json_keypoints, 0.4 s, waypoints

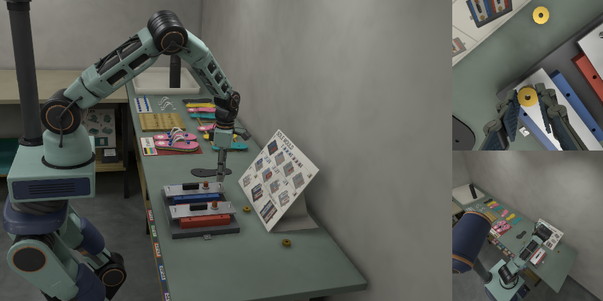R 528 102 844, 0 0 -100, -37 -93 0, 26. Base. Camera 137 -1208 1559, 27 87 -41, 96 -26 8
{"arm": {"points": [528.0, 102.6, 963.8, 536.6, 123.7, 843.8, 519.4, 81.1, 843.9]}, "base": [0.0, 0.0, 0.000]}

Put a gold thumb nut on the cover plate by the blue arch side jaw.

{"arm": {"points": [528.6, 102.0, 957.8, 535.8, 119.0, 837.8, 521.9, 84.7, 837.8]}, "base": [0.0, 0.1, 0.000]}
